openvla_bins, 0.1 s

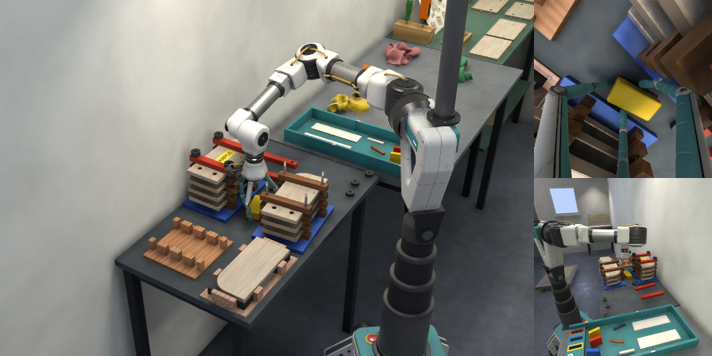R -41 107 2315, 0 82 57, 31 -54 78, 68, tips 0 -40 199, 35 20 199, -35 21 199. Base. Camera 1437, 0 -82 -57

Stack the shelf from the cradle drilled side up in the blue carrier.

128 126 126 128 128 128 98 128 128 128 128 128 128 128 128 128 128 128 128
